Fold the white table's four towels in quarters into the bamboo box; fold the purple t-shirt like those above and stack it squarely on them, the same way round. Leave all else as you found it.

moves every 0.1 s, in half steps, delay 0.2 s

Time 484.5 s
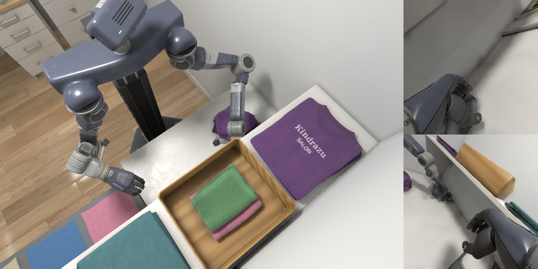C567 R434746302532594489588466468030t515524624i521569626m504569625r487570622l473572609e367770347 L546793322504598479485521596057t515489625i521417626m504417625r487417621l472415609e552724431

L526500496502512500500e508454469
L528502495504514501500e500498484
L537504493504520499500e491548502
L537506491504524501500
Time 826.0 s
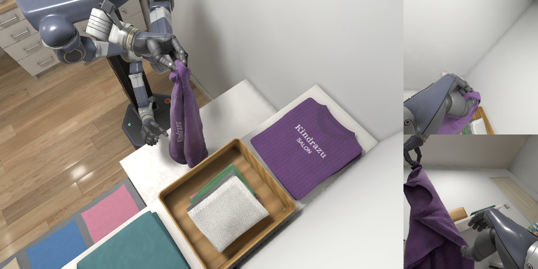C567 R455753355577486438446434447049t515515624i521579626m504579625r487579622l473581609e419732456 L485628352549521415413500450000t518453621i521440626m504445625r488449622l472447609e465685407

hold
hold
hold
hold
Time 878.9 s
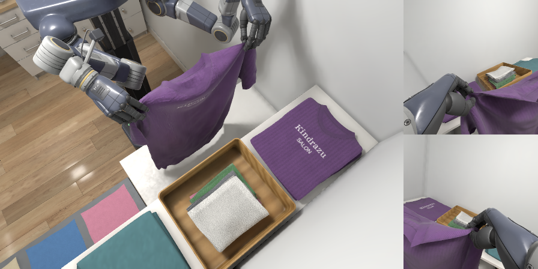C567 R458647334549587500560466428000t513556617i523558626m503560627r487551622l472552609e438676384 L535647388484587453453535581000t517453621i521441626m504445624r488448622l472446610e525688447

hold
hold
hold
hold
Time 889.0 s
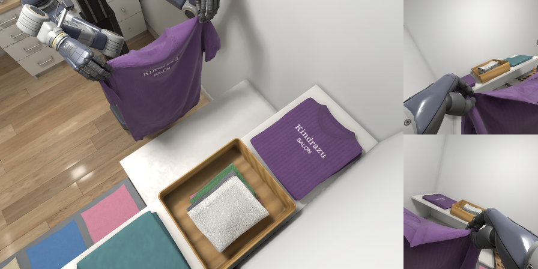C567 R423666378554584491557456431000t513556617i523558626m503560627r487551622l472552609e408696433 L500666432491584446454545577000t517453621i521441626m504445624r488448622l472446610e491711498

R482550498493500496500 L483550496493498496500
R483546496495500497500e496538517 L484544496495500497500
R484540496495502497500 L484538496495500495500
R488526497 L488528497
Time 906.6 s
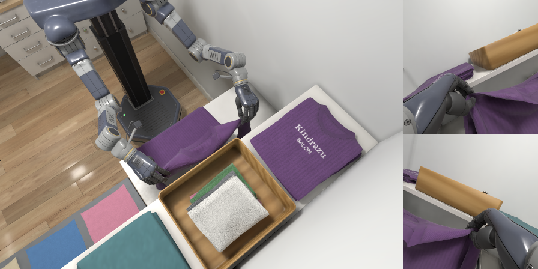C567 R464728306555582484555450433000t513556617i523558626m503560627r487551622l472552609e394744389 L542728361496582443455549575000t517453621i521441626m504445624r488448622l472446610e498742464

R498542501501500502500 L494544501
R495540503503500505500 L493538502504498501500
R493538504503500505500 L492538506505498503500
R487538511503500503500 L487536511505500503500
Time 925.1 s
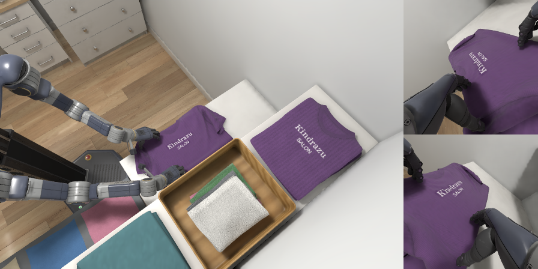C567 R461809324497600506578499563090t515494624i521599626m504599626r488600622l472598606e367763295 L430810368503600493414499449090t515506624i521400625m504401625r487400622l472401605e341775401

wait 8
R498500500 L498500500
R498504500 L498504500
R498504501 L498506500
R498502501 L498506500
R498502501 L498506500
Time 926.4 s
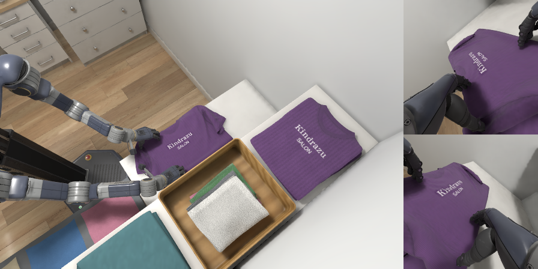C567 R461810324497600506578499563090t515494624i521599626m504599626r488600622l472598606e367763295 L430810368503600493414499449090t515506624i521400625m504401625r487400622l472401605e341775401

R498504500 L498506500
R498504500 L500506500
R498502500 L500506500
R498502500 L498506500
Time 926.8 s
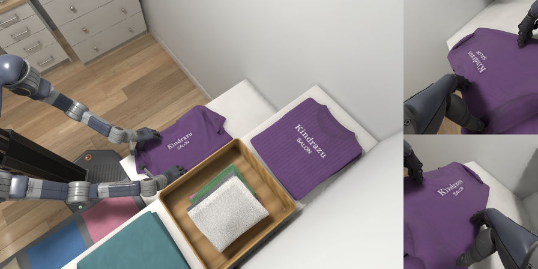C567 R461811324497600506578499563090t515494624i521599626m504599626r488600622l472598606e367763295 L430812368503600493414499449090t515506624i521400625m504401625r487400622l472401605e340775401

R498502501 L498506500
R498502501 L498506500
R498502501 L498504500
R498504500 L498504500
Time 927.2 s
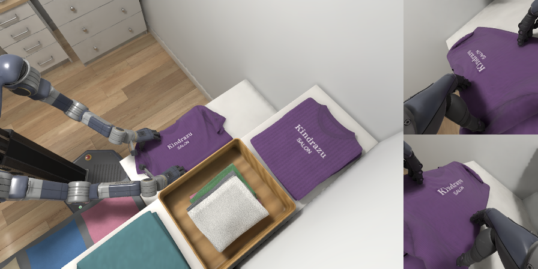C567 R461812324497600506578499562090t515494624i521599626m504599626r488600622l472598606e367763295 L430813368503600493414499449090t515506624i521400625m504401625r487400622l472401605e340775401

L498506500500500500500
R498500500 Lm501499501
hold
hold
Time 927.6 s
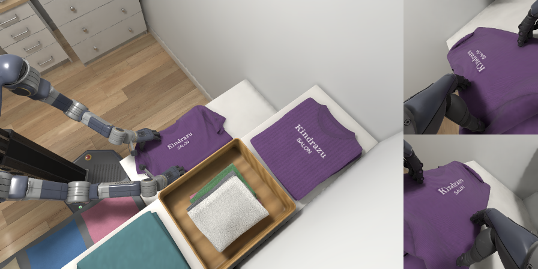C567 R460813324497600506578499563090t515494624i521599626m504600626r488600622l472598606e367763295 L430814368504600494414500449090t515506624i521400625m504401625r487400622l472401605e340775401

hold
hold
Lt500499500
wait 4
R500500500 Lm501498501
R500504500
R498504501 L498506500
R498504501
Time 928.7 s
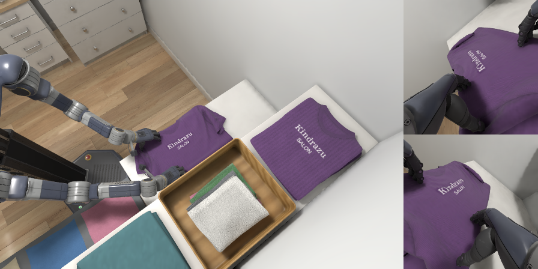C567 R461813324497600506578499563090t515494624i521599626m504600626r488600622l472598606e367763295 L430814368504600494414500448090t515506624i521400625m504401625r487400622l472401605e340776401

hold
R498504500 Lt501500500
R498504500 L498508500m500499500
R498504501t501501500m501500500
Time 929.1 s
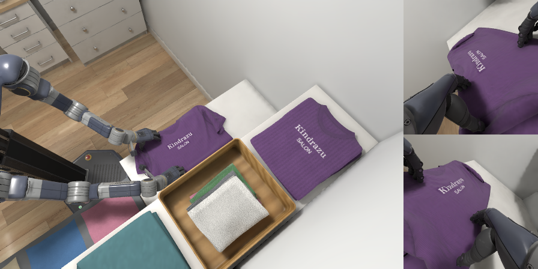C567 R460814324497600506578499562091t515494624i521599626m504600625r488600622l472598606e367763295 L430813368504600494414500448090t515506624i521400625m504401626r487400622l472401605e340776401

R498506501
L498506500
R498506501
hold
Rt500503501m500499500r500496500l500498501 L498508500t500498500i500501500m500500501r500504500l500503501
Rt500514502i500495501m500497500r500495500l500497501 Lt500487502i499506501m500503500r500506500l500504502
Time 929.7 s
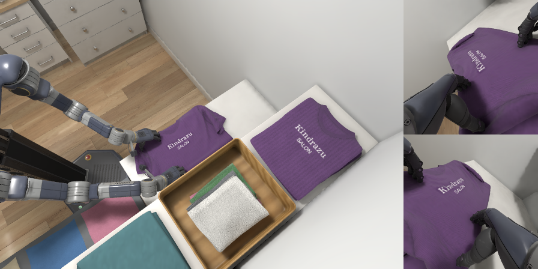C567 R461814324497600507578498562091t515493624i521599626m504599625r488599622l472598606e367763295 L430814367504600494414500449090t515506624i521400625m504401625r487400622l472401605e340775401

R498508501t501524502i499490502m500494501 Lt500477502i499512502m500507500
Rt501529501i499487502m500492501 Lt501472501i499514502m500509501r500504500l500502501
Rt501525499i499489500r500498500l500499501 Lt501477499i500512501m500508501l500502501
R496510499t500518498i500492499m500493499r500497500l500498501 L498508501t501483498i500509500m500507500r500503500l500503501
R496508499t500514497i500491498m500491499r500493500l500494502 Lt501486496i500513498m500511499r500506500l501506502
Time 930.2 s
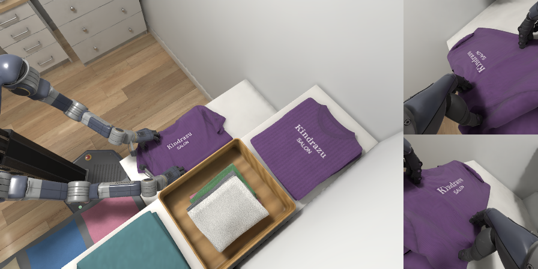C567 R461814324497600506578498562063t516513626i520588628m504594626r488595622l472595607e367763295 L430813367504600493414500449062t515486626i520411627m504407625r487407622l472405607e340775401

Rt500508497i500490498m500487499r500486500l500487502 Lt500492497i500512498m500513499r500514500l500513502
Rt500503499i500493499r500487500l500490501 Lt500498498i500508498l500510501
Rt499493500i500500499m500496500r500495500l500496501 Lt499509501i500500499m500502501r500504500l500504500
Rt499482502i501509501m500504501r500505500l501503500 Lt499519502i500491500m500494501r500494500l500495500
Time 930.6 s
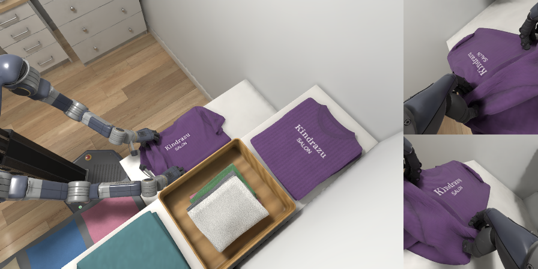C567 R461814324497600507578498562037t516529623i520577625m504584625r488584622l472585609e367763295 L431814368504600494414500449034t516470623i521423626m504418624r487417622l472416610e340776401

Rt499477501i501513500m500507500r500509500l500508499 Lt499523502i500487501m500491501r500491500l501493500
Rt499479501i501512500m500508501r500508500l500507499 Lt499520500i500488500m500491501r500492500l501496500
Rt499483499i500508499m500506500 Lt499515500i501491500m500492501l500497499
Rt499488499i500503500m500504501 Lt500510499m500494501l500497499
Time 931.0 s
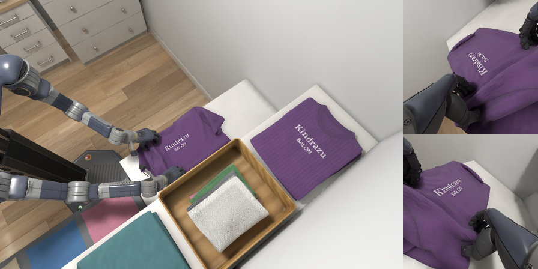C567 R461814324497600507578498562054t516516624i521584626m504585625r488586622l473587609e367763295 L430814367504600493414500449054t515486624i521416626m504416625r487414622l472412610e340775401

Ri500499500m500503500 Lm500494501
Rt500500501m500501500r500496500l500496501 Lt500499500i500499500m500499501r500503500l499500500
R498508501t501515501i500493500m500497500r500494500l500495501 Lt500487501i500505500m500503500r500505500l499504500
Rt501526500i499489500m500494500 L498508501t501476500i499511500m500506500
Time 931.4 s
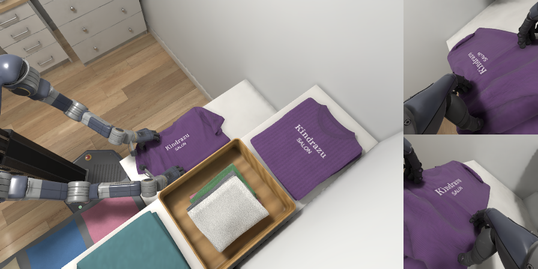C567 R461814324497600507578498562076t515499624i521591625m504589625r488590622l472592608e367763295 L430814367504600494414500449076t515500624i521408626m504411625r487410622l473409609e340775401

Rt502531498i499487500m500493500 Lt501471498i499514500m500508500r500503500l500502500
Rt501527496i500488499m500491499r500496500l500496500 Lt501476496i500514499m500510499r500505500l500504500
R496508499i500489498m500489499r500491500l500490500 Lt501485497i500513499m500512500r500510500l500510500
Rt500506498i500492499m500490500r500490500l500492500 Lt500495499i500509499r500510500l500508500
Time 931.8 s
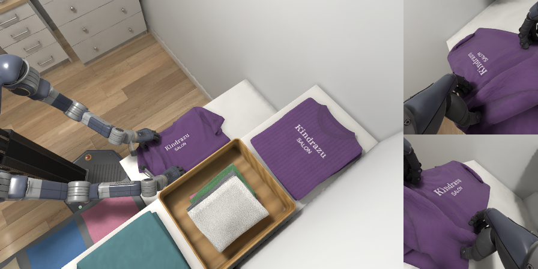C567 R461814324497600506578498562049t516518624i521580625m504585625r488584622l472586609e367763295 L430814367504600493414500449050t516481624i521417626m504416624r487415622l472414609e340775401

Rt499495501i500499500m500496500r500496500l500497500 Lt499505501i500502500m500503501r500504500l500503500
Rt499484503i500508501m500503501r500504500l500504500 Lt499515502i500494500m500495501r500497500l500496500
Rt499480503i500511501m500506501r500507500l500506500 Lt499519502i500491500m500492501r500493500l500495500
Rt499482502i500510501m500506501r500507500 Lt499517501i500492500m500492501l500495500
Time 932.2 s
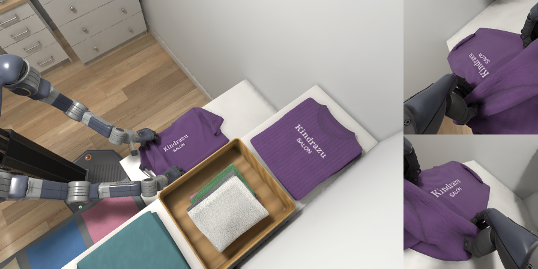C567 R461814324497600507578498562028t516531622i521571624m504576624r488576622l472578610e367763295 L430814368504600494414500449030t516471622i521426625m504425624r487424622l472422609e340776401

Rt499485501i500507501m500505502r500504500 Lt499513501i500494501m500493502r500495499
Rt499488500i501505500m499504501r500501500l500501500 Lt499509501i500495501
Rt499491500 Lm500495501
Rt499500500i500501500m500501500r500496500l500497500 Lt500498500i500500499m500498501r500505500l500505500
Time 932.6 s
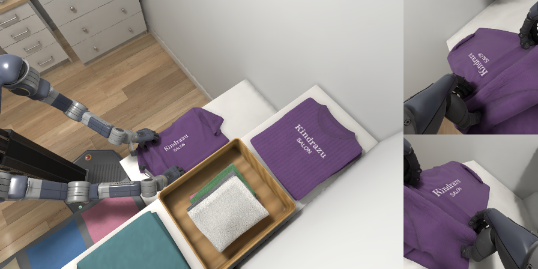C567 R461814324497600507578498562053t516514624i521582625m504581625r488583622l472584610e367763295 L430814367504600493414500449053t515488624i521419625m504420624r487418622l472416609e340775401

R496510499t500514499i499494500m500497500r500495500l500495500 Lt501484499i500507499m500502500r500507501l500506500
Rt501525497i499488499m500494499 Lt502474497i500512499m500505500
Rt502530495i500486499m500493499 Lt502472495i500513499m500507500
Rt502524495i500487498m500492499r500496500l500496500 Lt501478494i500513498m500509499r500505500l500504500
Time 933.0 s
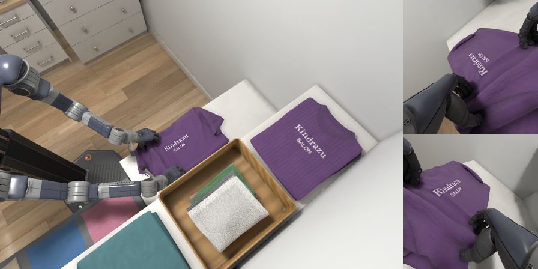C567 R461814324497600507578498562053t515514624i521581625m504581625r488579622l472580610e367763295 L430814367504600493414500449049t515484624i521421625m504420624r487422622l472421609e340775401

Rt501512498m500492500r500493500l500493500 Lt500491498i500509499m500508500r500508500l500507500
Rt500502500i500495499r500493500 Lt500499501i500505500r500507500l500507500
R494508499t499493503i500500501m500497501r500497500l500498500 L494506499t499507503i500499501m500502501r500502500l500502500
Rt498484503i500505501m500501501r500502500l500502500 Lt499514503i500494501m500497501r500497500l500497500
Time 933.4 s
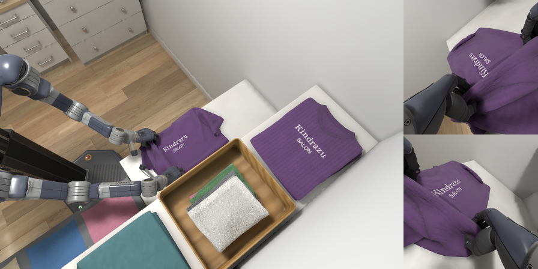C567 R461814324497600507578498562016t517540620i521568624m504574624r488574622l472576610e367763295 L430814368504600494414500449015t517461620i521433624m504428624r487427622l472425609e340776401

Rt498481503i500507501m500503501r500504500l500504500 Lt499517503i500492501m500496501r500495500l500495500
Rt499484502i500507501m500503501 L496508499t499515502i500492501m500496501
Rt499487502i500505501m500503501r500503500 Lt499512502i500493501m500496502r500497500
Rt499489502i500504501m500503502 Lt499509501r501498500
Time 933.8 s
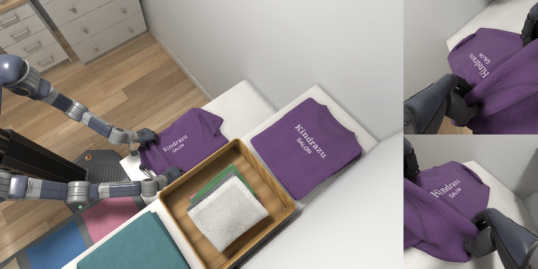C567 R461814324498600507578498562029t515528623i521571624m504572624r488573622l472575610e367763295 L430814368504600493414500449028t516473623i521430625m504428624r487427622l472425609e340775401

Lt499507501i500495501m500496502
R496512499t500499500i501500500m500501501r500496500l500496500 Lt500499500i500499500m500498501r500505500l500504500
Rt501512498i500494499m500498499r500494500l500495500 Lt501486498i500506499m500502500r500507500l500506500
Rt502523495i500488498m500496499 Lt502476495i500511498m500504499
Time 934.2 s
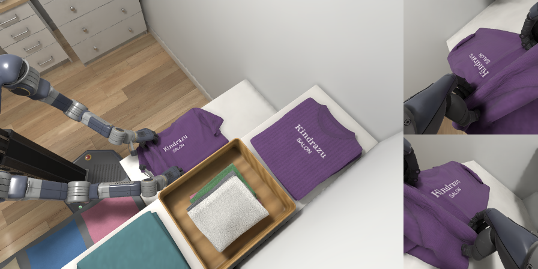C567 R461814324497600507578498562042t515518625i521576626m504574625r488575622l472577610e367763295 L430814367504600493414500449042t515483625i521425626m504427625r488425622l472424609e340775401

R496510499t502527493i499487497m500494498 Lt502472492i500513497m500506499
Rt501520494i500489498m500494499r500497500l500497500 Lt502480493i500511497m500506499r500503500l500502500
Ri500492499m500494500r500496500l500495500 Lt501490497i500508499m500505500r500504500l500503500
Rt500507498i500493499m500494500r500496500 Lt500494498i499507499m500505500l500504500
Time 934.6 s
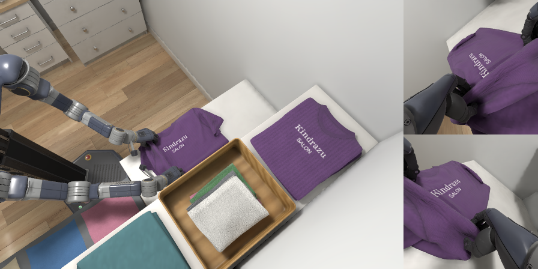C567 R461814324497600507578498562012t517540620i521565623m504570623r488569622l472572610e367763295 L430814368504600493414500449011t517459620i521435623m504431623r488432622l472430609e340775401

R492508498t501508498i500492498m500494500r500496500l500496500 Lt500493498i499508499m500505500r500503500
Rt501509497i500492498m500494499r500496500l500497500 L494508499t501491497i499509498m500505500r500504500l501504500
Rt501510496i499491497m500494499r500496500l500496500 Lt501490496i500510497m500505499r500504500
R494510499t501511496 L494510499t501489496m500505499r500504500l500503500
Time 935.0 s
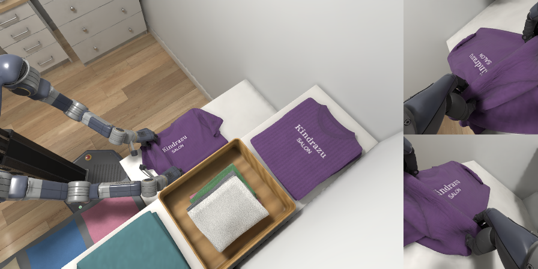C567 R461814324498600507578498562007t517542620i521562624m504565624r488565622l472566610e367764295 L430814368504600493414500449006t517457620i520437624m504435624r488435622l472433609e340775401

Ri499491498m500495500r500497500 Li500510497m500505499l500502500
Ri500490498l500499500 Ll500502500
Rt501512495m500495499r500497500l500498500 Lt501488496i500511497m500505499r500502499
R496510499t501513495i500489497m500495499r500497500 Ll500501500
Rm500495499r500497500l501498500 Lr500503500l500501500
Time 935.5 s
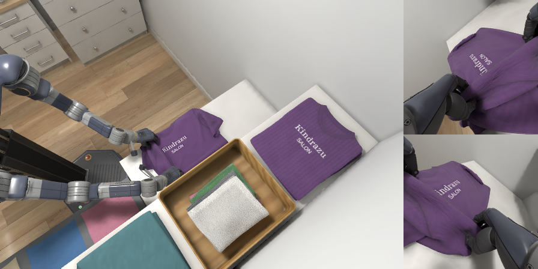C567 R461814324498600507578497563005t517542621i521561625m504562624r488562622l472563610e367763295 L430814368504600493414500449004t517457620i521438624m504437624r488438622l473438609e340775401

R494510499t501514495m500495499 Lt500487495i499512497m501506499l500502500
Rt501515494i500488496m500494498r500497499l500498500 Li499513496r500503500
Lt500487494
Lt500486494m500506498r500503499l500501500
Rr500498500 L494508499
hold
R494508499 L496510501i500513496l500501500
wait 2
Lm500506498
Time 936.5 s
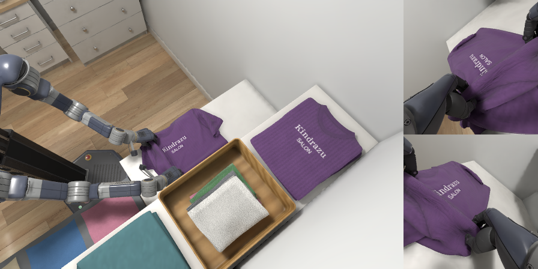C567 R461814324498600507578498562004t517542621i521561625m504561624r488559622l472559610e367763295 L430814368504600493414500449003t518457621i522438625m504439624r487442622l473441609e340775401

Lt500485493i499513495
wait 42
R494502499 L494502501
R494492499500500500500 L496492501502500500500
R496472499500500498500r500498499 L500472502502502499500
R498450500503502497500l500499500 L501450502503502497500i499514496
R498434501503504495500i499487496 L501436504503502495500r500502500
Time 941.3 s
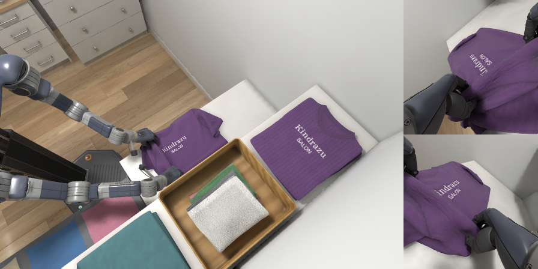C567 R460813324497600507578498563004t517542621i521561625m504561624r488558622l472559610e366764295 L430812368504600494414500449003t517457621i521438625m504439624r487442622l473441609e340776401

R496428501503504495500 L501430504504504493500
R496426499503504495500t501516493m500494498 L503426503504504493500m501506498r500502500l500501500
R498426500503504495500r500498500 L505426503504504493500t501484493r500502499
R498428500503504495500 L505428503504504493500i500514495
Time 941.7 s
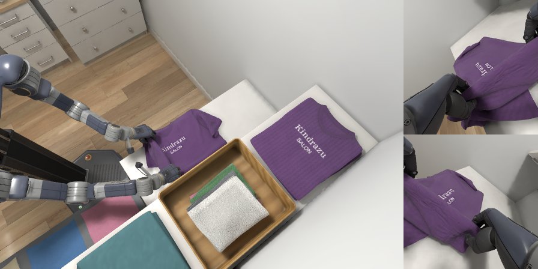C567 R460800324501600509579494561004t517542621i521561625m504560624r487558622l472558610e365765295 L431800368507600496413505451003t517457621i521439626m504439624r487442622l473441609e342775401

R498428501503504495500i499487495m501494498 L503428503506504493500m500506498l500501500
R496426501504504493500l500499500 L503428503506506493500r500502500
R496426501504504491500 L503428505504506491500m500507498
R494428499505506489500t501517493 L503428505505506489500i499515495
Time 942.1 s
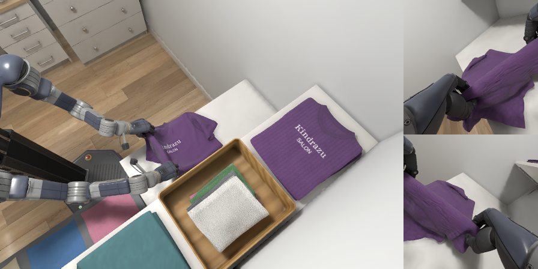C567 R460782324506599512581488558004t517542622i521561625m504560624r487557622l472558610e367764295 L433782369513599500412512454003t518457622i522439626m504440625r487443622l472443609e349773400

R492428498507508487500 L503428503505508487500t500483493e527488507
R490430498507508487500 L503430503506510485500e529488509
R488430499505508487500i500486495 L503430505506508485500m500507497r500502499l500501500e528486505
R486428499505508487500r500498499 L503428505505508487500t500482492i498515494
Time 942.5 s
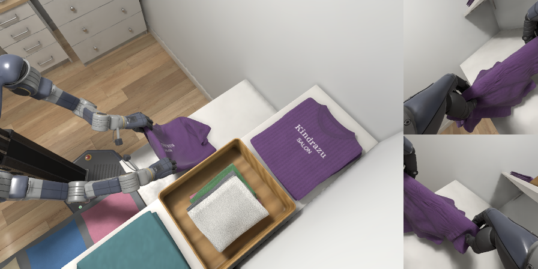C567 R460766324516597516582478553004t517542622i521561625m504560625r487557622l472557610e367764296 L434766370523597503411522460002t518457622i522439626m504440625r487444622l472443609e355770402

R486428497506510485500 L503428503505510487500
R486428497506510485500 L501430502508508485500
R484428496505508487500m500493497 L501428504508508485500
R484428496505508487500 L503428503505510487500
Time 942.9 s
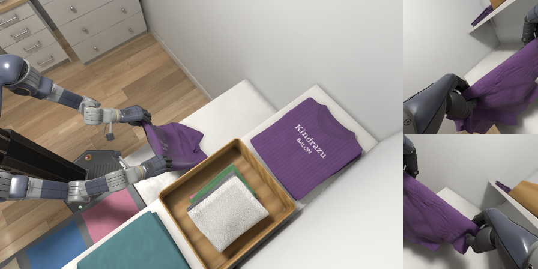C567 R458750324528594518583467545004t517542622i522561625m504560625r487557622l472557610e367763296 L436750371533594505411533468002t518457622i521439626m504440625r487444622l472444609e361767402

R484428496508508485500 L503428503505508487500
R483430496507508487500 L500430502506508485500i500516494
R483430496505508487500 L500430502506508485500
R484428496506508485500 L500428502506508485500e537470507
